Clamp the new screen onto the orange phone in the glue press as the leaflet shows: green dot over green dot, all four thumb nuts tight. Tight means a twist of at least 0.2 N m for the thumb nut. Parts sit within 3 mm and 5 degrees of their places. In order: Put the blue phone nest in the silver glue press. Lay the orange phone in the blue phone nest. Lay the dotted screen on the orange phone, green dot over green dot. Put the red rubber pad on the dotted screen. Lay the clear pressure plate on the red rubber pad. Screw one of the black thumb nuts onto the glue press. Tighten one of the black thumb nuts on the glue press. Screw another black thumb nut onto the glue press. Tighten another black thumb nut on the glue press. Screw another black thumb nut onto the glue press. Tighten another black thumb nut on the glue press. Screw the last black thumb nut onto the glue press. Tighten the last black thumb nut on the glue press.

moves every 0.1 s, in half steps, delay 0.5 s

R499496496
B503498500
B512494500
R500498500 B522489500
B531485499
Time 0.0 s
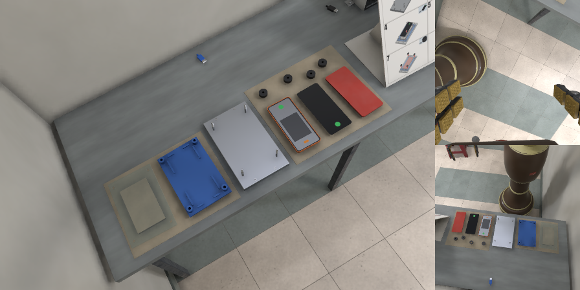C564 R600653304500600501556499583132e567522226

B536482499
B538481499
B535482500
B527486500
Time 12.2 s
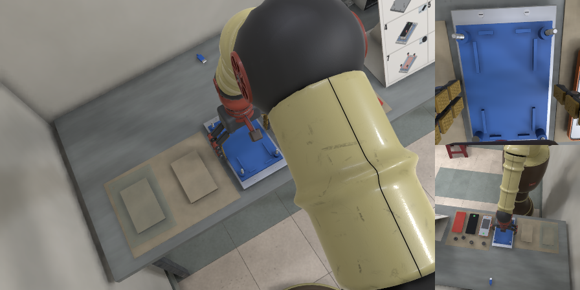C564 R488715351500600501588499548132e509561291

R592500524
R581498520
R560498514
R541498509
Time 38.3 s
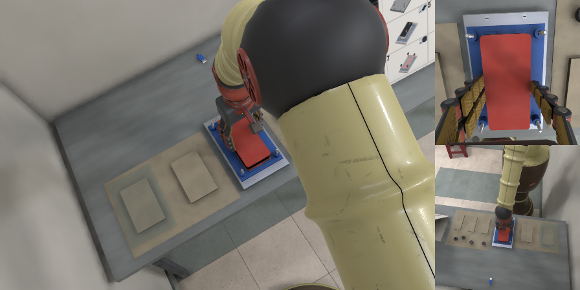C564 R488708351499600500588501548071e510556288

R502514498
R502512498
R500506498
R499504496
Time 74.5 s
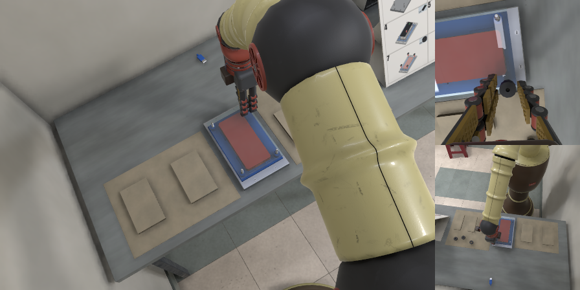C564 R491707374500600500452500588031e512568298

R499496496500556500500
R501496496500588500500
R501496496500604498500
R501496496500612498500
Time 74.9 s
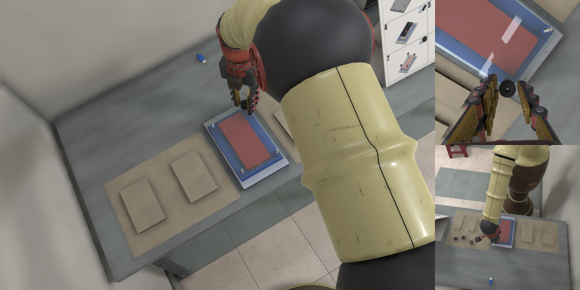C564 R491707375500600500408500538030e512568298

R501496496500612500490
R501496494500612500500
R501496494500612500500
R501496494500610500500
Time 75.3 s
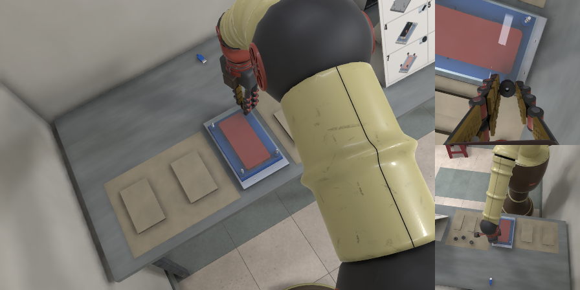C564 R490707375499600500434499575024e512568298

R501496494500610500500
R501496494500612500500
R501496494500612500500
R501496494500612500500
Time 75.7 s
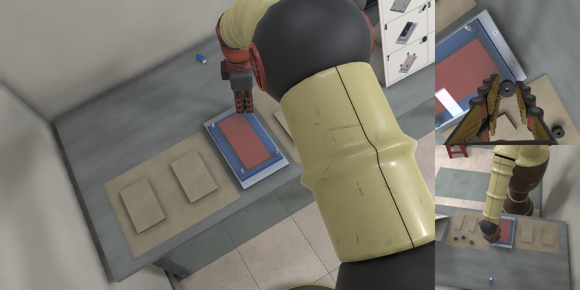C564 R491707375500600500511500599024e512568298

R499496494498612500500
R499496494498610500500
R499496494500610500500
R499496494500612498500
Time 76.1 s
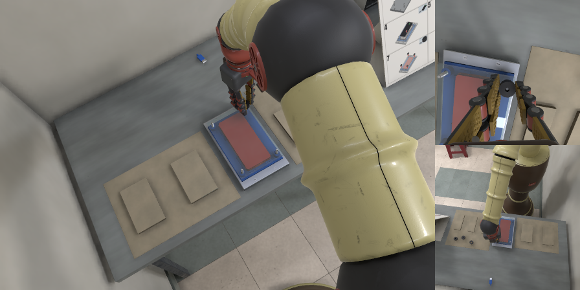C564 R491707375500600501581500559023e512567298

R499496494498612500500
R499496496498612500500
R499496496500612500500
R499496496500610498500
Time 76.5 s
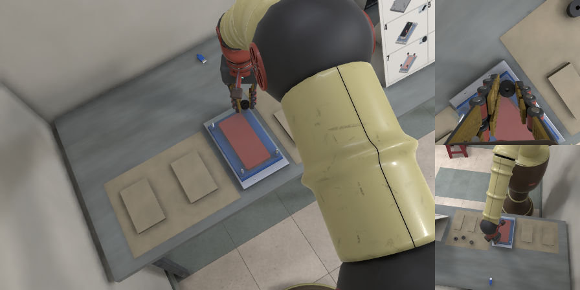C564 R491707374500600501598501480023e512568298

R499496496500610498500
R499496496500612500500
R499496496500612500500
R499496496500612500500
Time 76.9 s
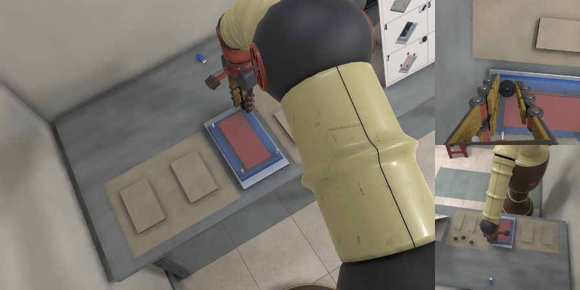C564 R491707374499600500551501414023e512568298

R499496496500606500500
R499496496500580500500
R501496496500548500515
R501496496500526500508
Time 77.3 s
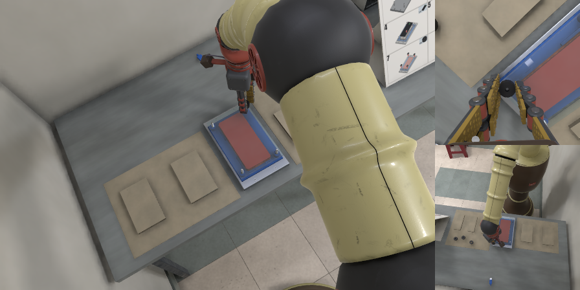C564 R490707374500600500470500404023e512568298

R501496496500514500500
hold
hold
hold
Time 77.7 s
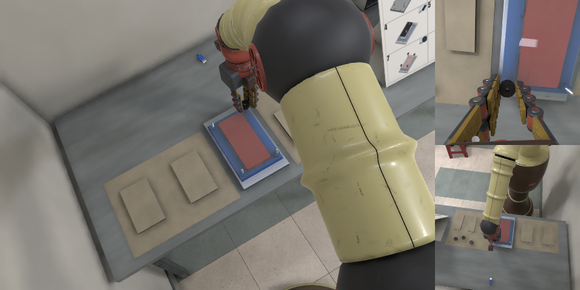C564 R490707374500600500417500444023e512568298

hold
R500496498
hold
hold
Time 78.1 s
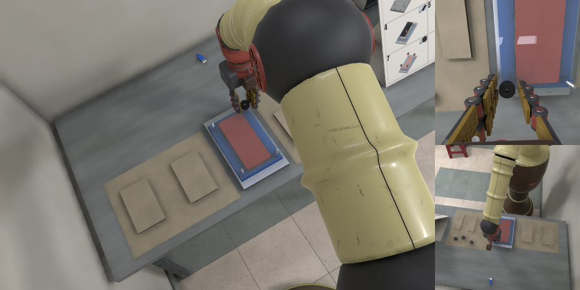C564 R490707374500600500413500452032e512568298

R500496498500466500500
R500496498500430500500
R499496496500408500500
R501496496500396500500
R501496496500390502500
R501496496500388502500
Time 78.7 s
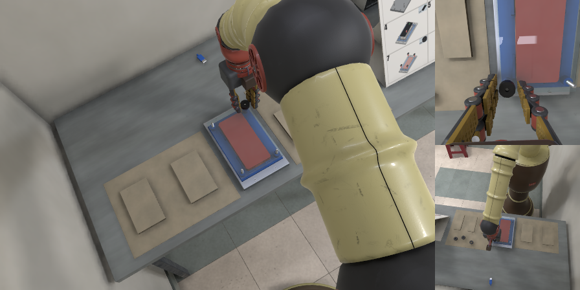C564 R490707374500600500414500449032e512568298

R501496496500388500500
R502496498500388500500
R500496498500388500500
R499496496500388500500
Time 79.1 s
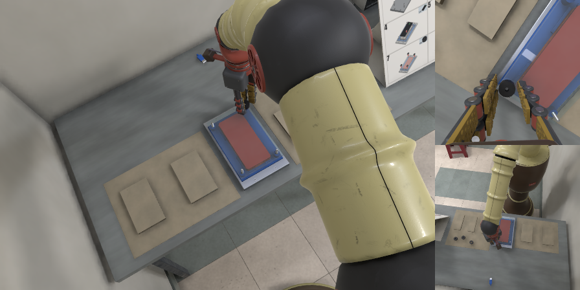C564 R490707374500600500468500405032e512568298

R501496496500390500500
R502496498500390502500
R502496498500388502500
R502496498500388500500
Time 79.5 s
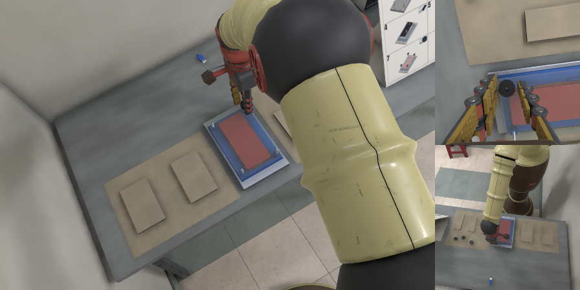C564 R490707374500600500549500413032e512568298

R502496498500388500500
R500496498500388500500
R501496496500388500500
R501496496500388500500
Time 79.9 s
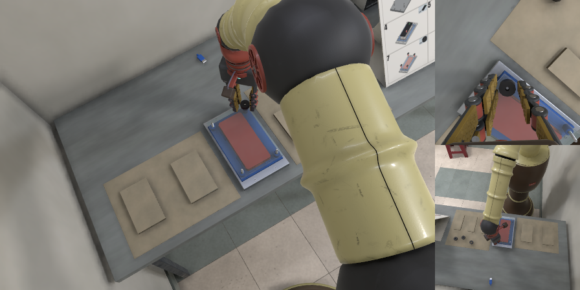C564 R490707374500600500597501478032e512568298

R502496498500390502500
R500496498500390502500
R500496498500388500500
R500496498500388500500
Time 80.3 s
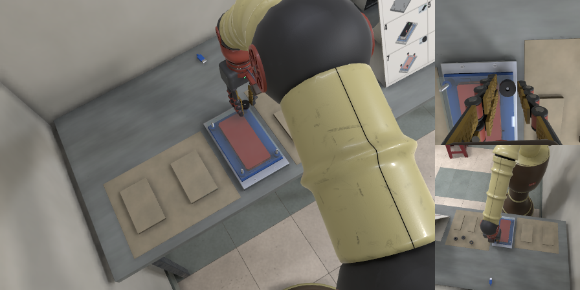C564 R490707374500600500582500558032e512568298

R502496498500388500500
R502496498500388502500
R499496496500388502500
R499496496502394502485
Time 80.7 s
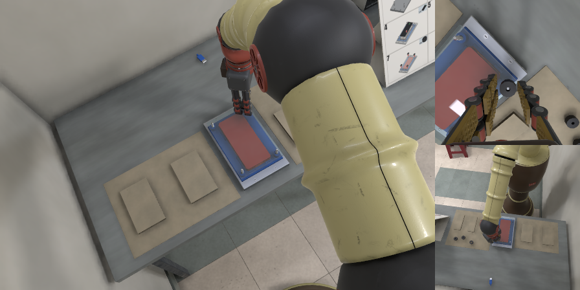C564 R491707374500600500512500599032e512568298

R499496496502420500500
R502494498500456500500
R500494498500510500500
R502496498500558500500
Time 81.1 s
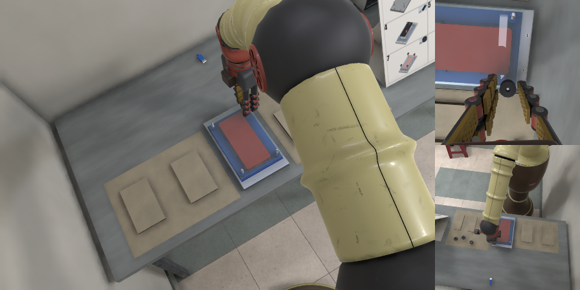C564 R491707374500600500434500575032e512568298

R501498496500588500500
R501496496500604500500
R503496496500610500500
R503496496500612498500
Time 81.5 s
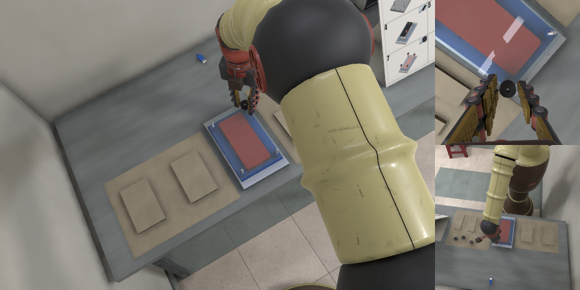C564 R491707374500600500407500537032e512568298

R503496496500612498490
R501496494500610498500
R501496494500610500500
R501496494500612500500
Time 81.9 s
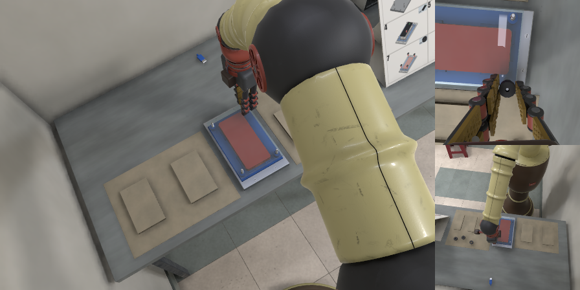C564 R490707375499600500451500587024e512568298

R501496494500612500500
R501496494500612500500
R501496494498612500500
R501496494498610500500
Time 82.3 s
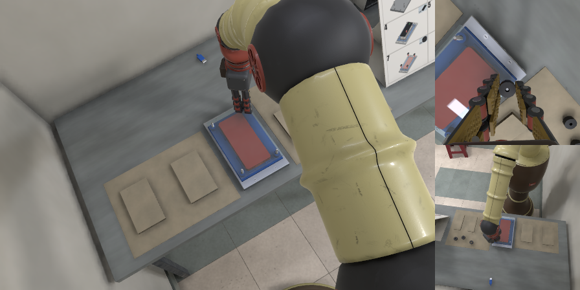C564 R490707375500600501531500595024e512568298

R501496494500610500500
R499496494500612498500
R499496494498612500500
R499496494498612500500
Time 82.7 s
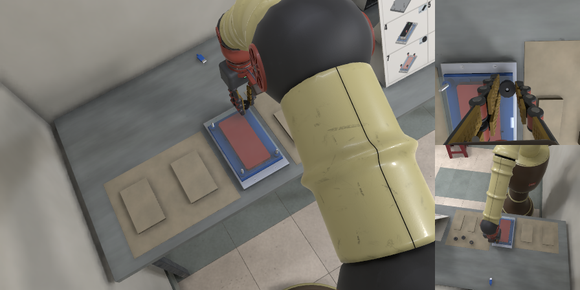C564 R491707375500600501591500541024e512568298

R499496494500612500500
R499496494500610498500
R499496494500610500500
R499496496500612500500
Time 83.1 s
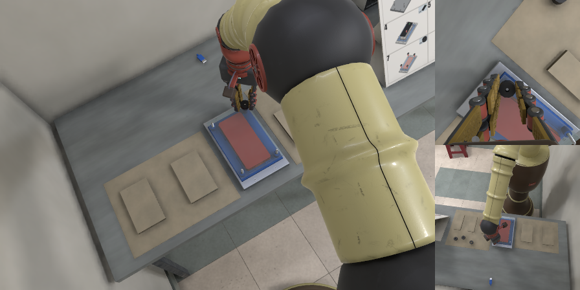C564 R491707375500600501592500460023e512568298

R499496496498612500500
R499496496500610500500
R499496496500610500500
R499496496500606500500
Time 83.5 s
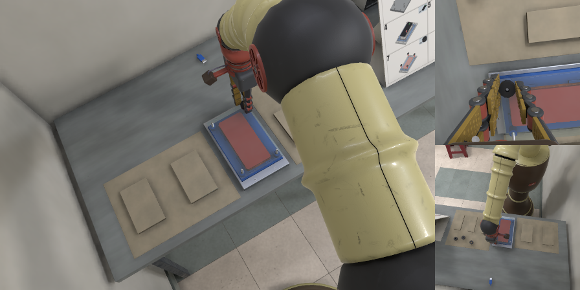C564 R491707374500600501532501405023e512568298

R500496498500580500500
R500496498500550500515
R500496498500526500508
R500496498500512500500
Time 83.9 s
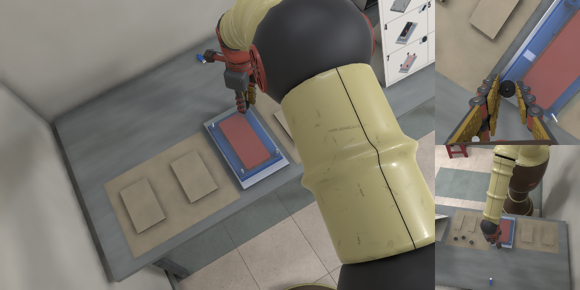C564 R491707374500600501452500412023e512568298

R500496498500506500500
hold
hold
hold
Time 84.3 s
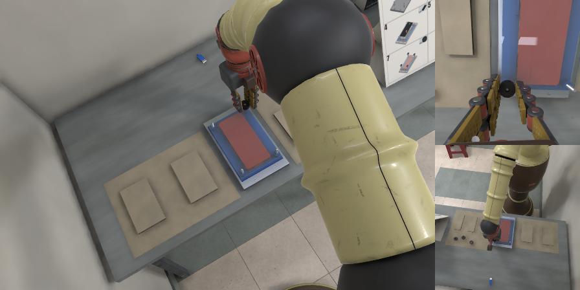C564 R490707374500600501415500448023e512568298

hold
R501496496500466500500
R501496496500430500500
R499496496500408500500
R499496496500396500500
R500496498500390500500
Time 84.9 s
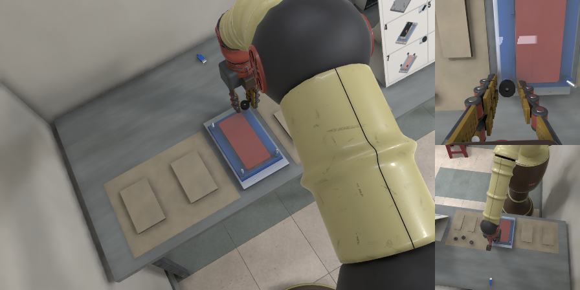C564 R490707374500600500413500451032e512568298

R502496498500388502500
R501496496500390502500
R501496496500390500500
R499496496500388500500
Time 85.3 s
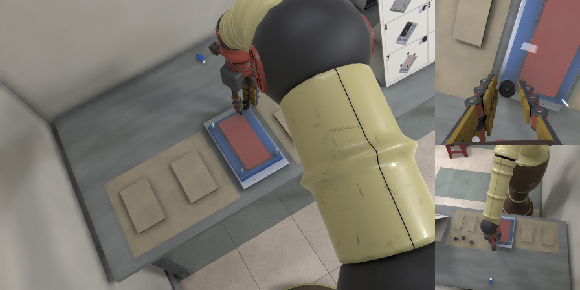C564 R490707374500600500441500419032e512568298

R500496498500388500500
R502496498500390500500
R502496498500390500500
R501496496500390502500
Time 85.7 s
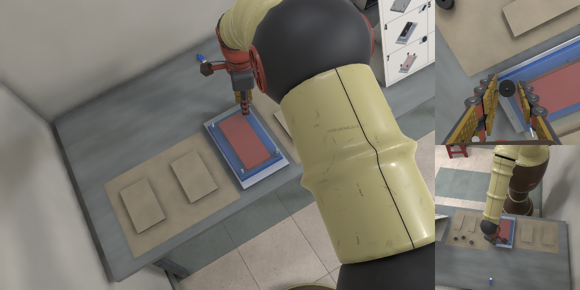C564 R490707374500600500519500402032e512568298

R501496496500388502500
R502496498500388500500
R502496498500390500500
R500496498500390500500
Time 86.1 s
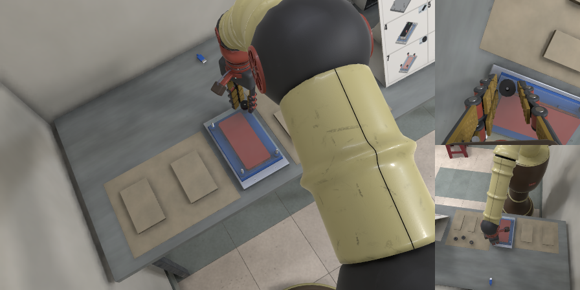C564 R490707374500600500586500448032e512568298

R502496498500388500500
R502496498500388500500
R502496498500390502500
R500496498500390502500
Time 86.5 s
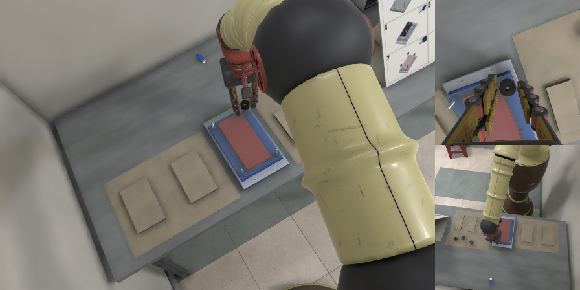C564 R491707374500600500596500528032e512568298

R500496498500390500500
R499496496502388500500
R499496496502388502500
R502494498500390502500
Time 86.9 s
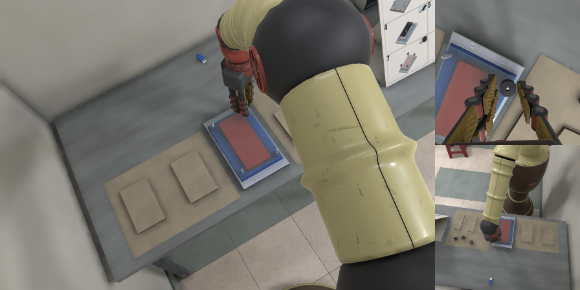C564 R491707374500600500544500590032e512568298

R502494498500394500485
R500496498500420500500
R499498496500458500500
R500496498500512500500
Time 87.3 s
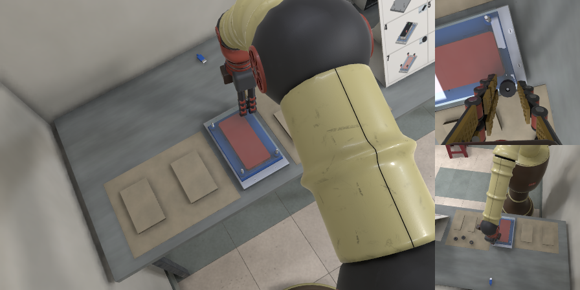C564 R491707374500600500463500593032e512568298

R502496498500560500500
R503496496500592500500
R503496496500608500500
R503496496500612498500
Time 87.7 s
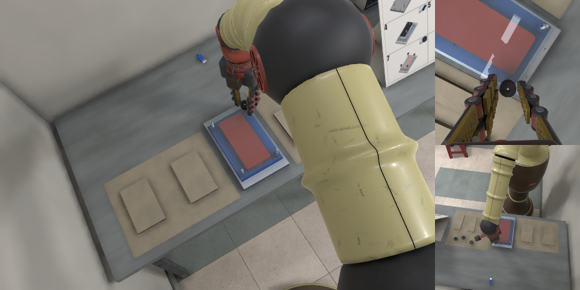C564 R491707374500600500410500544031e512568298

R503494496500612498490
R503494494500614498500
R503496494500614498500
R501494494500612498500
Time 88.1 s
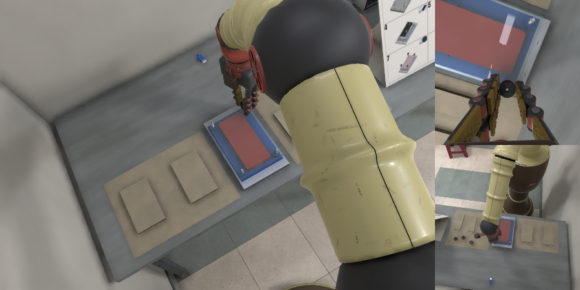C564 R490707375500600500430500571024e512569298

R501494494500612500500
R501494494500614500500
R501494494500614500500
R501494494500614500500
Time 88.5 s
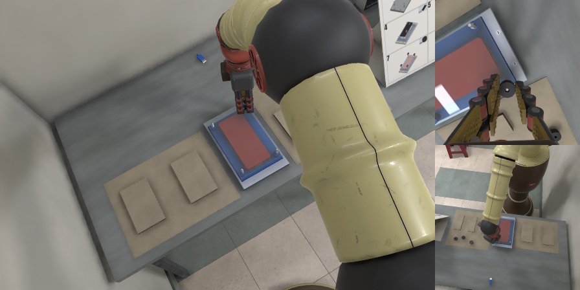C564 R490707375500600500506500600024e512568298

R501494494500612498500
R499494494500612498500
R499494494500614500500
R499494494500614500500
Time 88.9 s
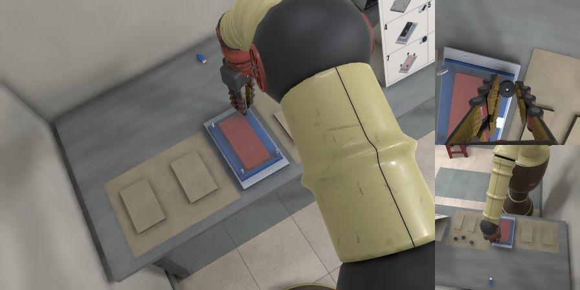C564 R491707375500600501578500563023e512568298

R499494494500612500500
R499494494500612500500
R499494496500614500500
R499494496500614500500
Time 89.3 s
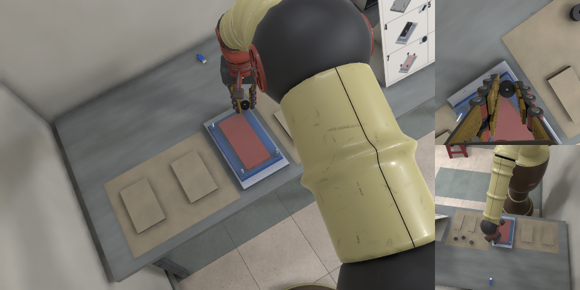C564 R491707375500600501599500484023e512568298

R499494496500610500500
R501496496500582500500
R501496496500552500500
R501496496500526500500
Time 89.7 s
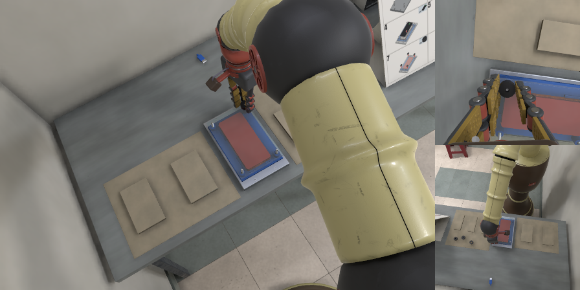C564 R491707374500600501555500416023e512568298

hold
hold
R501496496500524500500
R501496496500552500500
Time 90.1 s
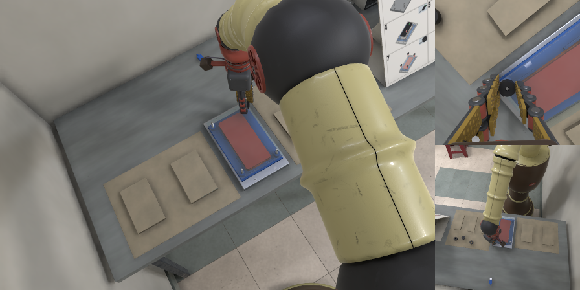C564 R490707374500600500484500401024e512568298

R501496496500580500500
R499496496500596500500
R501496496498582498500
R501496496500556500500
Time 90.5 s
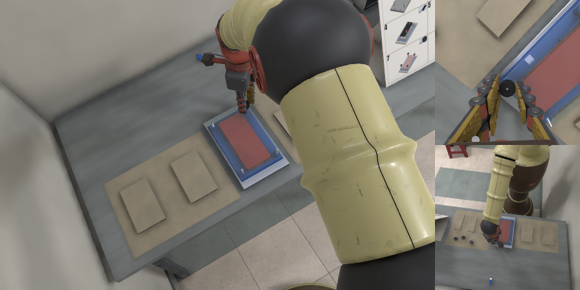C564 R490707374500600500473500404023e512568298

R499496496500528500500
R501496496500510500500
hold
hold
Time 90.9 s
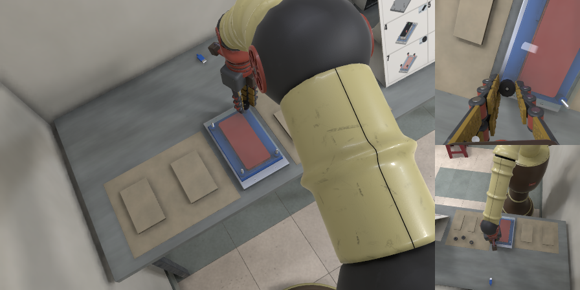C564 R490707374500600501428500430024e512568298

R501496496500502500514
R501496496500502500512
hold
hold
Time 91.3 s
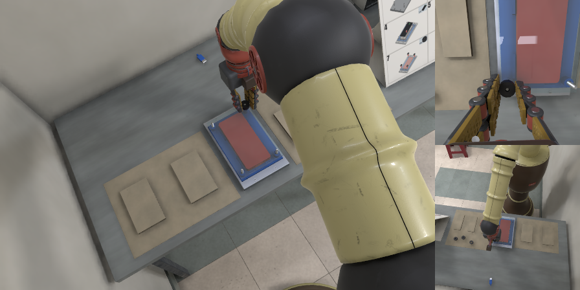C564 R490707374500600500413500450023e512568298

hold
hold
hold
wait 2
R500494498
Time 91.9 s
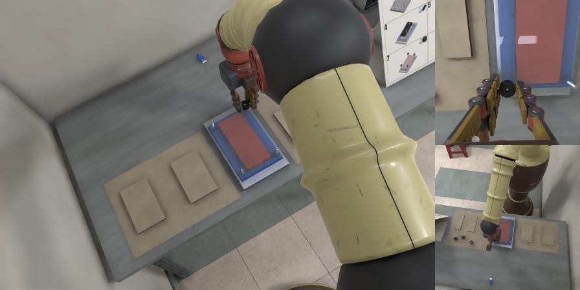C564 R490707374500600500413500451027e512568298

hold
hold
hold
R502476498500490500505
R506460501500476500500
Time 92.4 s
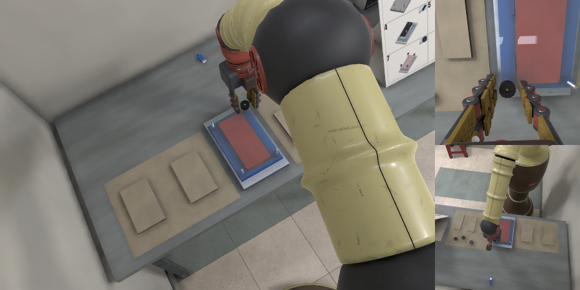C564 R491707374500600500413500451035e512568298

R522460515500448500500
R538478527500422500500
R545492532500408500500
R540498531500406500497
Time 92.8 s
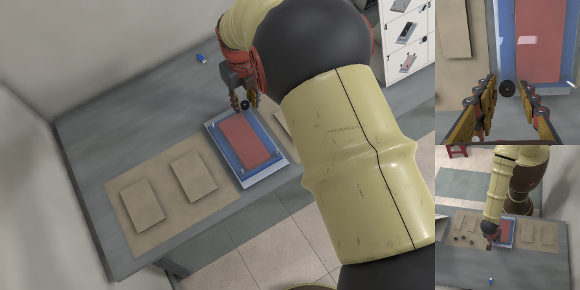C564 R490707374500600500413500451035e512568298

R536498528500406500500
R533498524500406500500
R533496522500406500500
R533498522500406500500
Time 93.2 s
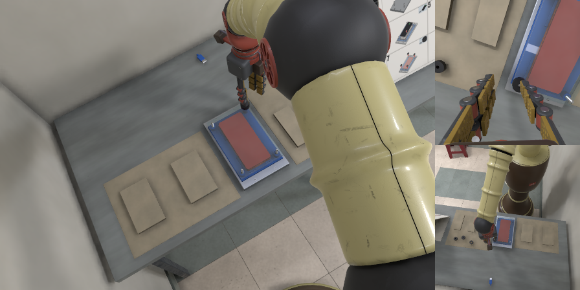C564 R496701379500600500443500418040e515566298

R533496524500406502500
R534498526500406502500
R536498526502406500500
R538500525502406500500
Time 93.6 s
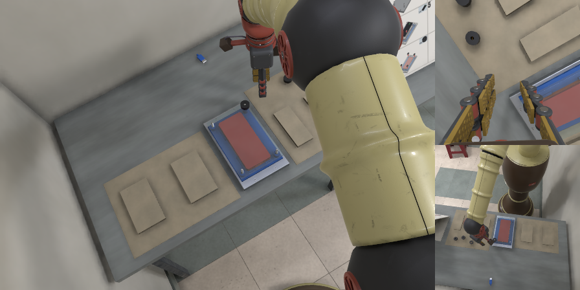C564 R504701385500600500510500400038e519569301

R540498529500408500500
R541496533500412500500
R538498527502428500500
R531498520502450500500
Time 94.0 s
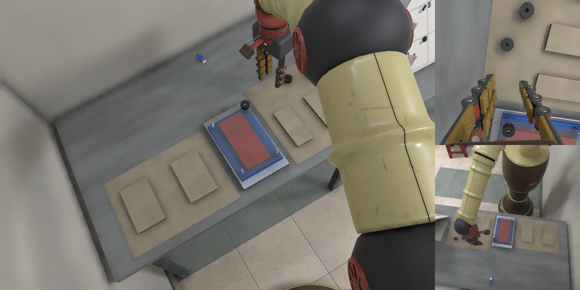C564 R511702391499600500572500431038e523573304

R515494510502474500500
R506496499
hold
hold
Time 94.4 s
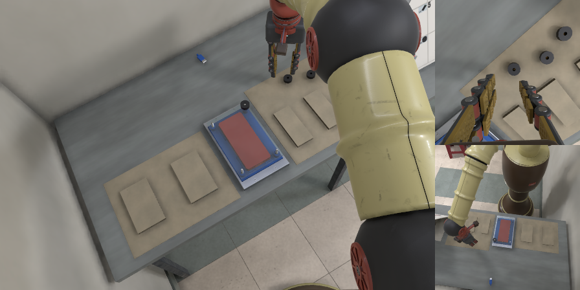C564 R519702398500600500599500490038e527578308

R501518496500490500500
R501540496500482500500
R501556496500478500500
R500552498500478500500
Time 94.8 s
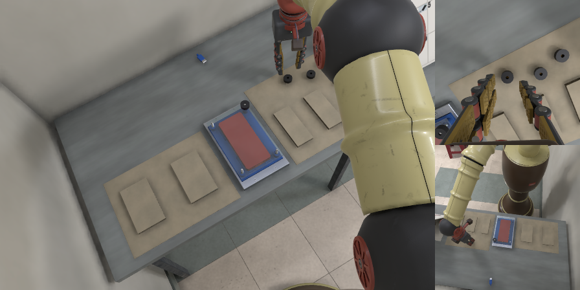C564 R523702401500600500600500507038e529580309

R499540496
R499524496502496502500
R501508496
R501500496
